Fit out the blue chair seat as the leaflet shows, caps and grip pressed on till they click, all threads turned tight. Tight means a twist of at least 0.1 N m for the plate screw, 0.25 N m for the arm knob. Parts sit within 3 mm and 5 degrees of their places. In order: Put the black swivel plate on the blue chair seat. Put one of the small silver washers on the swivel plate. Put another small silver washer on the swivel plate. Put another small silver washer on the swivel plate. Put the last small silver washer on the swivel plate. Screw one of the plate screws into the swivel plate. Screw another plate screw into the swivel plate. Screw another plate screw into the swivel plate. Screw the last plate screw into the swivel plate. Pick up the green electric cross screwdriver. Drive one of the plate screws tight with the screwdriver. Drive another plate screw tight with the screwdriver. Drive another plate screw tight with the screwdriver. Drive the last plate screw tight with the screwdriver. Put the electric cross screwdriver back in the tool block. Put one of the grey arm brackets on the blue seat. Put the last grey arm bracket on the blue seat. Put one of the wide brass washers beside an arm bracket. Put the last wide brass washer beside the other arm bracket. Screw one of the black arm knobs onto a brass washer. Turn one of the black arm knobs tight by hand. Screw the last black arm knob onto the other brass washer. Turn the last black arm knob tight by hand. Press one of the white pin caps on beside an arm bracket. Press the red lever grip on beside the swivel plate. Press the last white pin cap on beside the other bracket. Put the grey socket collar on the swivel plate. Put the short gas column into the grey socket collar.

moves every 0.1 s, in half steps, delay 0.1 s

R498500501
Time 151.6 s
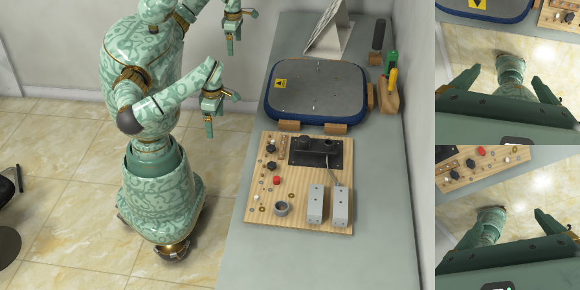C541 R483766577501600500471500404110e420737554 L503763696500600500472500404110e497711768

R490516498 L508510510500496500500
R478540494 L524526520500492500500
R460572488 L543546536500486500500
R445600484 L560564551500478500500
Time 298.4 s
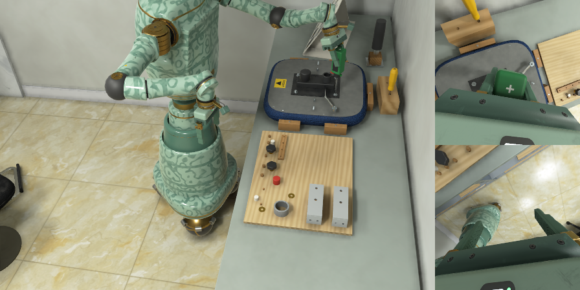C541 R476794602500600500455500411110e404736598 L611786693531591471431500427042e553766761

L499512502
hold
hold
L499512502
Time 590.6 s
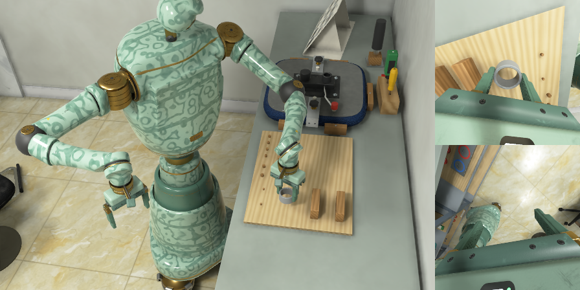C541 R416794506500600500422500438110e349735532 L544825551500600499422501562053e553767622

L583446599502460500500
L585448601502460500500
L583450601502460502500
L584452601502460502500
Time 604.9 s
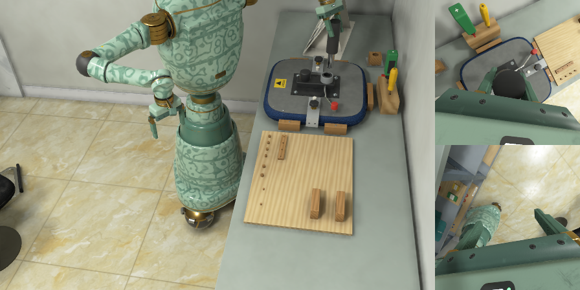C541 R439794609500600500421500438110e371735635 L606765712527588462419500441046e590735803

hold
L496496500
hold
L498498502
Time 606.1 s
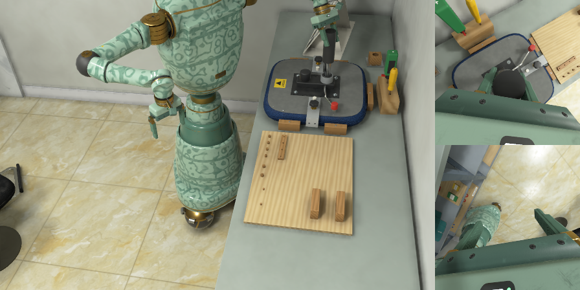C541 R439794609500600500421500438110e371735635 L604773711527588461417501444046e589736804

L498498502
L498512502
L498526500
L498528502
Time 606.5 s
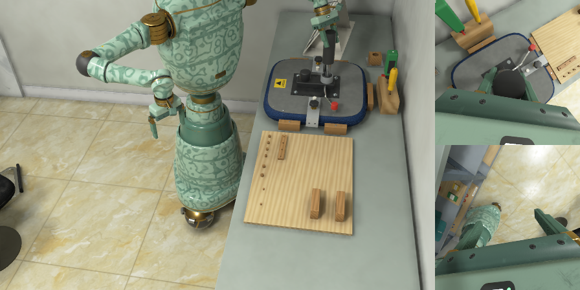C541 R439794609500600500421500438110e371735635 L604775711527588460417500444046e589736805

L498518502
L496508502
hold
hold
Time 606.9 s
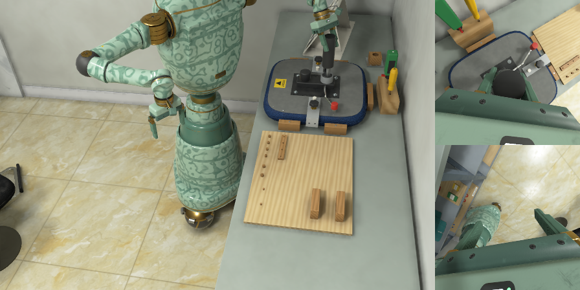C541 R439794609500600500421500438110e371735635 L604779711528588460417501444046e588737805

hold
L500496502500500500500
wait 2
L498496500
L498496502500500500500
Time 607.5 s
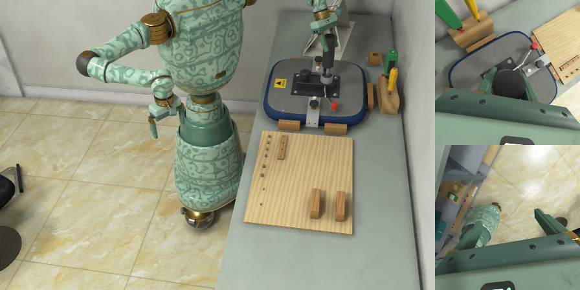C541 R439794609500600500421500438110e371735635 L604779711528588460417500444046e588737805

hold
hold
hold
L498496500500500500526
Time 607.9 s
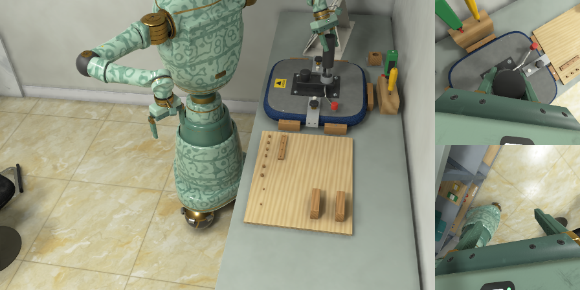C541 R439794609500600500421500438110e371735635 L604779711528587460417500444046e588737805

L500498500
hold
hold
hold
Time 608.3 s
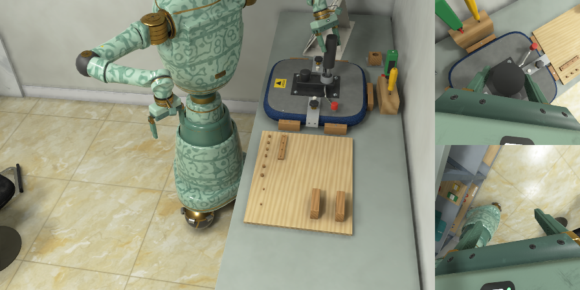C541 R438794609500600500421500438110e371735635 L604779711528587460417500444072e588737805

L496488502
L494464503502500502500
L490432505
L483406510
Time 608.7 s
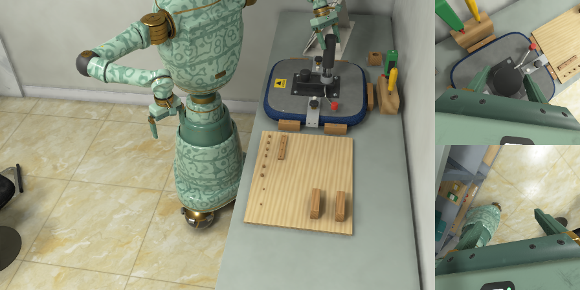C541 R439794609500600500421500438110e371735635 L603774711527588461417500444072e588736805

L479402512
L481416512
L491448507
L496478502
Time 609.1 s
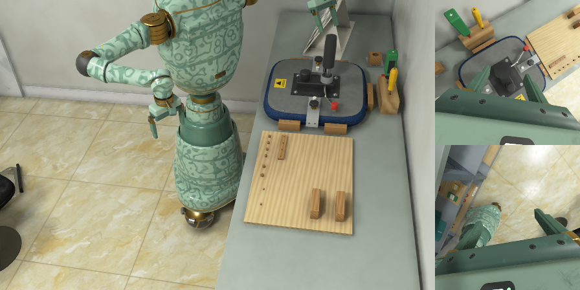C541 R438794609500600500421500438110e371735635 L599755714527588461417500444072e590734803

L500496502500498500500
hold
hold
hold
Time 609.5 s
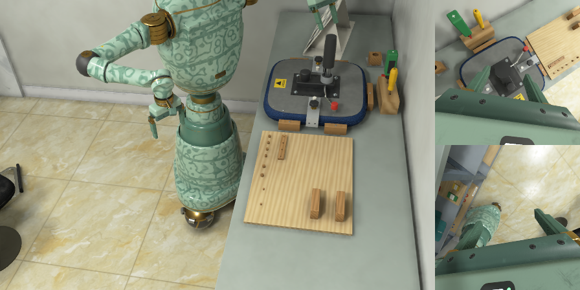C541 R439794609500600500421500438110e371735635 L599754714527588461418500443072e590734802

hold
hold
hold
hold
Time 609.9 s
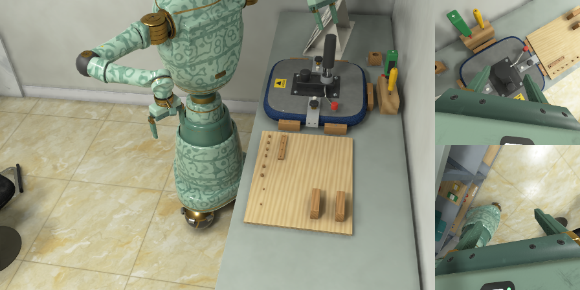C541 R439794609500600500421500438110e371735635 L599754714527588461418500443072e590734802

hold
hold
Le500492502
hold
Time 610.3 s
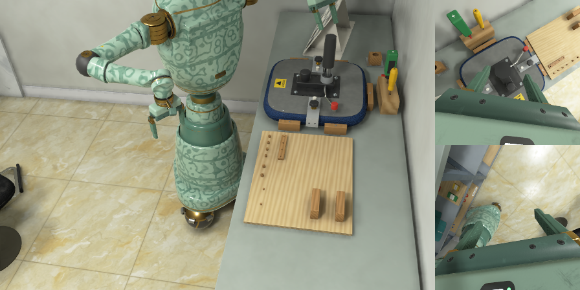C541 R439794609500600500421500438110e371735635 L599754714527588461418500443072e590734802

Re500502500 Le497486506
hold
Re500502500 Le497484506
L498500500
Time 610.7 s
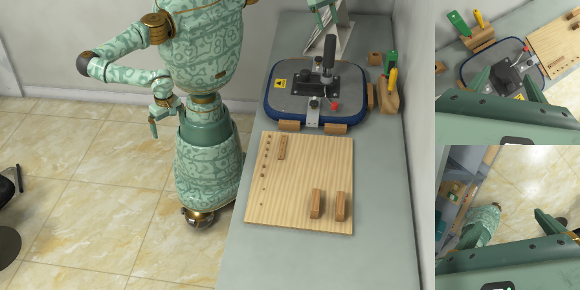C541 R439794609500600500421500438110e371735635 L599754714527588461418500443072e589731803

Re500502500 Le496486504
hold
Re500502500 Le496488504
L500500500
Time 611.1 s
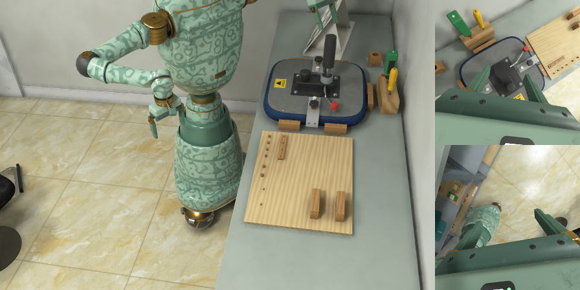C541 R439794609500600500421500438110e371736635 L599754714527588461418500443072e589728804

Le495488507
Le495488507
Re500502500 Le495484507
Re498500498 L498498502
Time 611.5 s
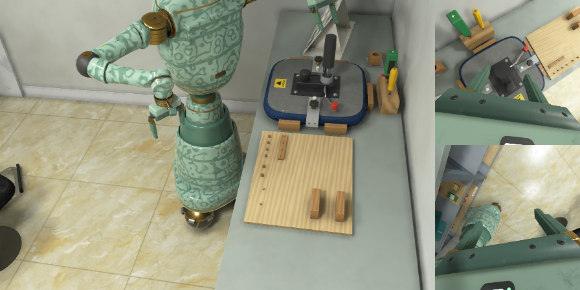C541 R439794609500600500421500438110e371736635 L599754714527588461418500443072e588727804

L488496517509500505500e496486502
L475494535519502514500
L466490547526500520500
L459490556530500521500
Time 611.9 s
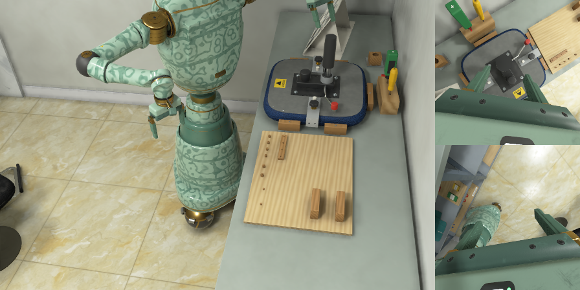C541 R439794609500600500421500438110e371735635 L596753718521593469417500444072e588724805

L457488558532500523500
L457486558532500523500
L463488552530500521500
L468490541526500518500e492466499
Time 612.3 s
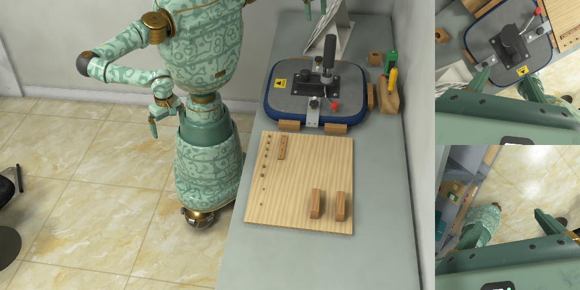C541 R439794609500600500421500438110e371735635 L588751730507599490418500443072e588721804

Re500498500 L480494526517500510500e486466505
L491494513e492480503
L499496506502500502500e498494500
L500500502e500500500
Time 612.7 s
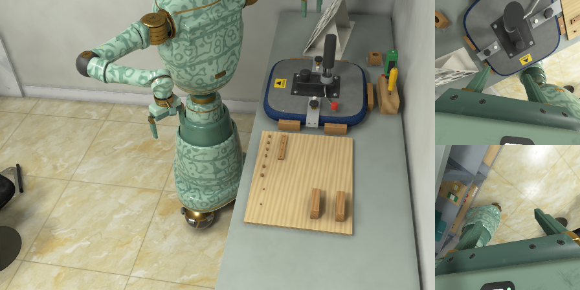C541 R438794609500600500421500438110e371735635 L584750735500600500418500443072e586716805

Le500498500
hold
hold
hold
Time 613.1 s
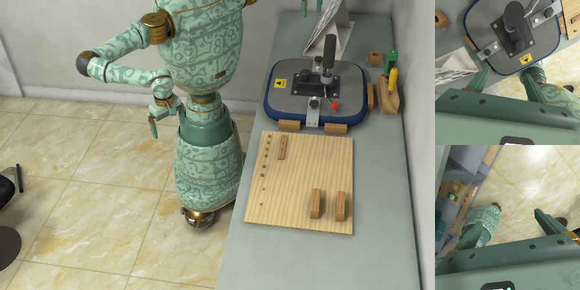C541 R438794609500600500421500438110e371735635 L584750735500600500418500443072e586716805

hold
hold
hold
hold
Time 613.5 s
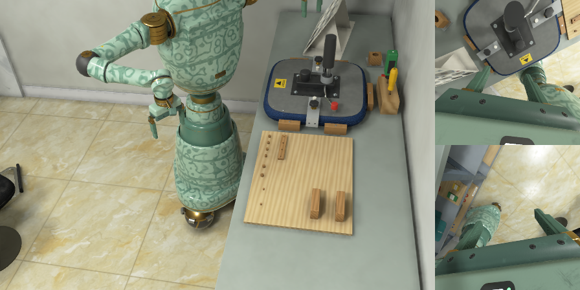C541 R439794609500600500421500438110e371735635 L584750735500600500418500443072e586716805

hold
hold
hold
hold
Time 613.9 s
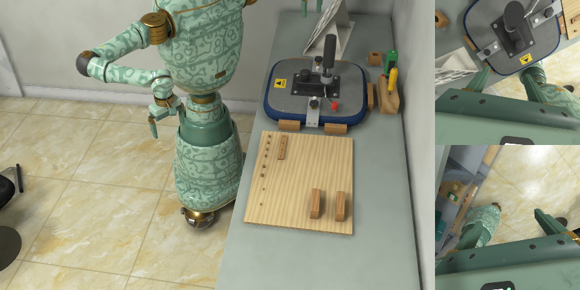C541 R439794609500600500421500438110e371735635 L584750735500600500418500443072e586716805

done
